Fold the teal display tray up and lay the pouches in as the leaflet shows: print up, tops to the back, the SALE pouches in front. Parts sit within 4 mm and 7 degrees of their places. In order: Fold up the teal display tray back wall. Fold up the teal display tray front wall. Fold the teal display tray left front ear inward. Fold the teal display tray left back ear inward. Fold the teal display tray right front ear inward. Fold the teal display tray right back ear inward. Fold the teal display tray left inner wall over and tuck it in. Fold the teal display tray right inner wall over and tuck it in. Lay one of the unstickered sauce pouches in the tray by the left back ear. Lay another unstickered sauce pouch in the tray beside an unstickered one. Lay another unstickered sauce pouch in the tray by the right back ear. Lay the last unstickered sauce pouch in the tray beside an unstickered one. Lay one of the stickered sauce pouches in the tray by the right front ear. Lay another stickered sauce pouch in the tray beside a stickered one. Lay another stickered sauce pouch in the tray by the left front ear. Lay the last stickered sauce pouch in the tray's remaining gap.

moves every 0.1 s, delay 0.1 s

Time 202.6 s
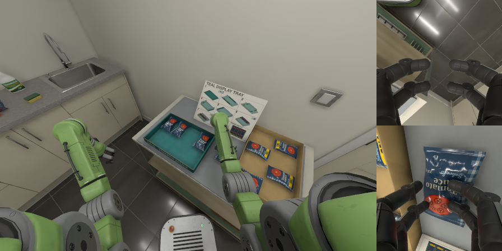C549 R557676345533592478424540552039t518466648i518521647m482521646r482475648e543624283 L390654323500600500400500491024t519520631i518480631m482480631r482519630e430620264

Rt500487500r500492501
Rt500487499r500492501
Rt500487499r500492501
Rt500489499r500492501
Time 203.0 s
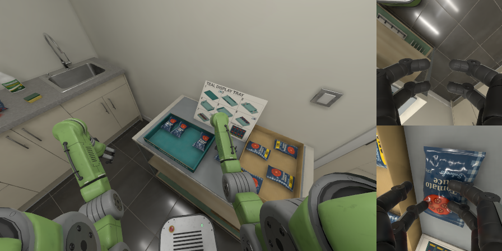C549 R557676345533592478424540552055t518450648i518521647m482520646r482474648e543624283 L390654323500600500400500491024t519520631i518480631m482480631r482519630e430620264

Rt500492499r500492501
Rt500494499r500492501
Rt500495500
hold
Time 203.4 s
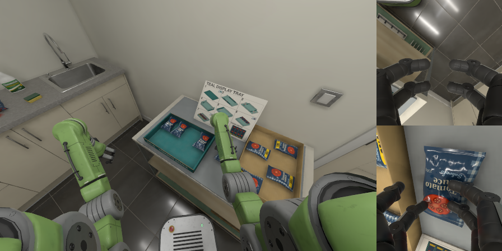C549 R557676345533592478424540552065t518440646i518521647m482520646r482473648e543624283 L390654323500600500400500491024t519520631i518480631m482480631r482519630e430620264

Rt500497500r500492501
Rt500496500
hold
Rr500492501
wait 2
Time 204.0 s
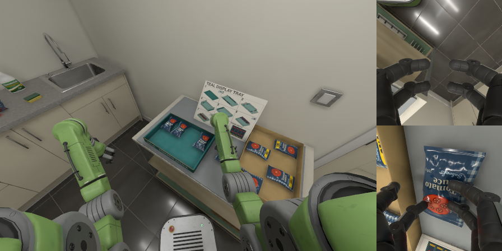C549 R557676345533592478424540552071t518434647i518521647m482520646r482473648e543624282 L390654323500600500400500491024t519520631i518480631m482480631r482519630e430620264

Rr500492501
hold
hold
Rr500492501
hold
hold
hold
hold
Rr500492501
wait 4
Rr500492501
hold
Ri500503501
hold
Rr500492501
hold
hold
hold
Rr500492501
hold
hold
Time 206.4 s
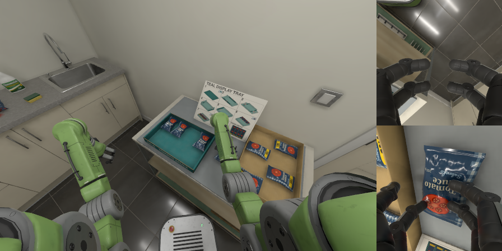C549 R557676345533592478424539552072t518434647i518522647m482520646r482472648e543624282 L390654323500600500400500491024t519520631i518480631m482480631r482519630e430620264

hold
Rr500492501
hold
hold
hold
Rr500491501
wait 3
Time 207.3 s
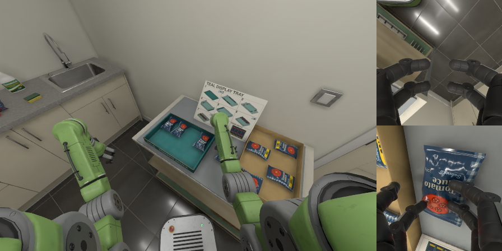C549 R557676345533592478424539552073t518434647i518522647m482520646r482471649e543624282 L390654323500600500400500491024t519520631i518480631m482480631r482519630e430620264

hold
hold
hold
hold
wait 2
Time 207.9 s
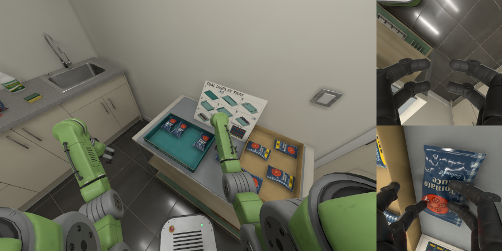C549 R557676345533592478424539552073t518434647i518522647m482520646r482471649e543624282 L390654323500600500400500491024t519520631i518480631m482480631r482519630e430620264

hold
Rr500508499
hold
Rr500508498
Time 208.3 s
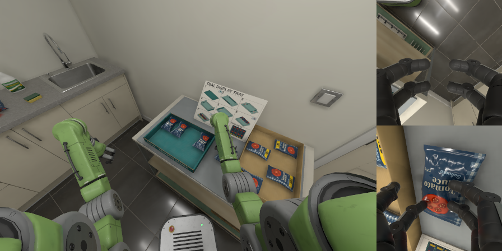C549 R557676345533592478424540552073t518434647i518522647m482521646r482474648e543624282 L390654323500600500400500491024t519520631i518480631m482480631r482519630e430620264

Rm500503501r500508498
Rr500508498
Rr500508498
Rr500508498
